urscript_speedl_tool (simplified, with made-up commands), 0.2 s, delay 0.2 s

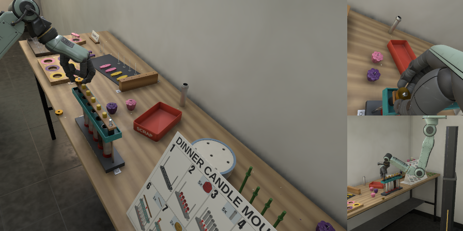R -296 483 790, 0 100 -1, 100 0 9, 21, tips 20 36 148, 30 76 150, 8 77 149, -13 49 76. Base. Camera 689, 7 61 79, 99 -11 0

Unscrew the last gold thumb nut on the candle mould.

speedl(in_tool([0.002, -0.002, -0.004, 0.02, -0.02, -1.29]), a=5)
rq_move(245)
set_thumb([0.002, 0.027, -0.013])
set_index([-0.003, -0.012, -0.005])
set_middle([-0.001, -0.013, -0.005])
set_ring([0.000, 0.005, -0.014])
set_base([0.000, 0.000, 0.00])
